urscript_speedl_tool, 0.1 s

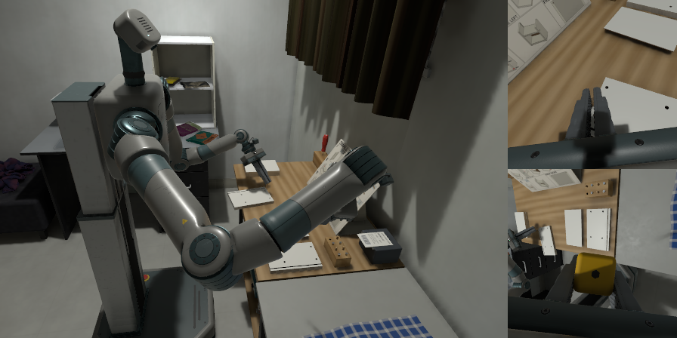R 207 516 683, -8 84 54, -1 54 -84, 42. L 102 827 1333, 53 70 -47, -66 0 -75, 6. Base. Camera 909, 2 50 87, 100 -4 0

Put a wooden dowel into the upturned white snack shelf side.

speedl(in_tool([0.000, 0.000, 0.000, 0.00, 0.00, 0.00]), a=5) # right
rq_move(192) # right
speedl(in_tool([-0.014, -0.006, 0.005, 0.02, -0.03, -0.03]), a=5) # left
rq_move(255) # left
set_base([0.000, 0.000, 0.00])
